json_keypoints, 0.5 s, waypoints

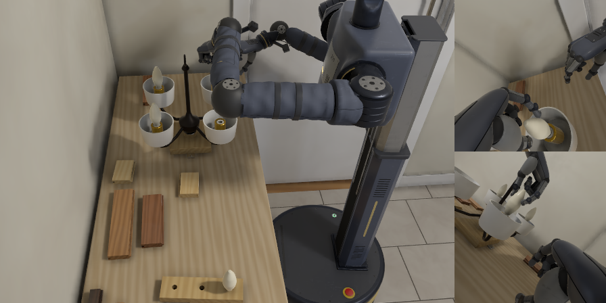R 393 -325 962, 47 24 -85, 76 38 53, 32, tips 15 14 124, 15 79 126, 6 44 74, -10 40 66, -21 39 60. L 457 -169 1066, 0 0 -100, -57 82 0, 8, tips -3 -31 124, 32 -63 125, 7 -45 70, -10 -42 62, -22 -41 56. Base. Camera 390 1093 1894, 2 -72 -69, -100 -2 0
{"right": {"points": [336.2, -353.1, 1064.1, 373.3, -334.4, 948.5, 412.8, -314.7, 976.1], "thumb": [15.2, 14.4, 124.1], "index": [15.3, 79.4, 125.5], "middle": [6.3, 43.6, 74.4], "ring": [-9.9, 40.4, 66.0], "little": [-21.5, 39.3, 59.7]}, "left": {"points": [457.5, -168.9, 1186.2, 449.1, -157.0, 1066.3, 465.0, -180.1, 1066.1], "thumb": [-2.9, -30.9, 123.6], "index": [32.0, -62.9, 124.7], "middle": [6.7, -45.1, 69.6], "ring": [-9.9, -41.7, 61.9], "little": [-21.9, -40.8, 55.6]}, "base": [0.0, 0.0, 0.000]}

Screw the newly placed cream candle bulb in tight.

{"right": {"points": [336.0, -352.7, 1064.3, 373.1, -334.1, 948.7, 412.6, -314.4, 976.3], "thumb": [15.4, 14.3, 124.1], "middle": [6.1, 43.5, 74.6], "ring": [-10.0, 40.2, 65.5], "little": [-21.1, 39.6, 59.6]}, "left": {"points": [457.3, -168.9, 1186.4, 448.9, -157.3, 1066.4, 464.6, -180.0, 1066.3], "thumb": [15.5, -34.2, 121.8], "index": [16.0, -59.4, 122.9], "middle": [6.7, -45.1, 69.2], "ring": [-9.9, -41.7, 61.5], "little": [-21.7, -40.8, 55.7]}, "base": [-0.1, 0.0, 0.000]}
